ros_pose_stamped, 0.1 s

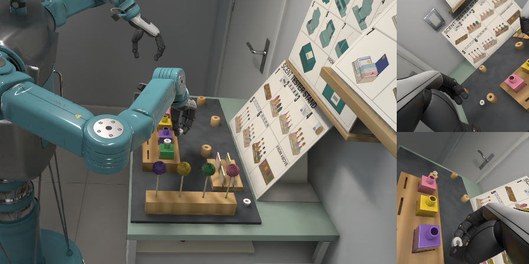R 525 -63 104, 0 0 -100, 66 75 0, 13, tips 15 32 125, 24 62 125, 6 57 126. L 420 237 212, 0 0 -100, -100 1 0, 50, tips 15 -14 124, 24 -79 125, 6 -79 126. Base. Camera 375 -1062 715, 17 84 -52, 98 -12 13
right_pose: {position: {x: 0.5247, y: -0.0634, z: 0.1045}, orientation: {x: 0.355, y: 0.935, z: 0.000, w: 0.000}}
right_gripper: {position: 0.0129}
right_thumb: {thumb_x: 0.0154, thumb_y: 0.0317, thumb_z: 0.1249}
right_index: {index_x: 0.0239, index_y: 0.0616, index_z: 0.1250}
right_middle: {middle_x: 0.0064, middle_y: 0.0575, middle_z: 0.1260}
left_pose: {position: {x: 0.4204, y: 0.2366, z: 0.2124}, orientation: {x: -0.705, y: 0.709, z: 0.000, w: 0.002}}
left_gripper: {position: 0.0499}
left_thumb: {thumb_x: 0.0153, thumb_y: -0.0142, thumb_z: 0.1243}
left_index: {index_x: 0.0243, index_y: -0.0790, index_z: 0.1252}
left_middle: {middle_x: 0.0060, middle_y: -0.0791, middle_z: 0.1255}
base: {forward: 0.0000, left: 0.0000, turn_left: 0.000}

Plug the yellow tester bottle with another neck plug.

right_pose: {position: {x: 0.5049, y: -0.0180, z: 0.1211}, orientation: {x: 0.396, y: 0.918, z: 0.000, w: 0.001}}
right_gripper: {position: 0.0000}
right_thumb: {thumb_x: 0.0155, thumb_y: 0.0359, thumb_z: 0.1240}
right_index: {index_x: 0.0232, index_y: 0.0613, index_z: 0.1254}
right_middle: {middle_x: 0.0063, middle_y: 0.0545, middle_z: 0.1249}
left_pose: {position: {x: 0.4204, y: 0.2367, z: 0.2123}, orientation: {x: -0.705, y: 0.709, z: -0.001, w: 0.002}}
left_gripper: {position: 0.0497}
left_thumb: {thumb_x: 0.0152, thumb_y: -0.0143, thumb_z: 0.1243}
left_index: {index_x: 0.0243, index_y: -0.0789, index_z: 0.1252}
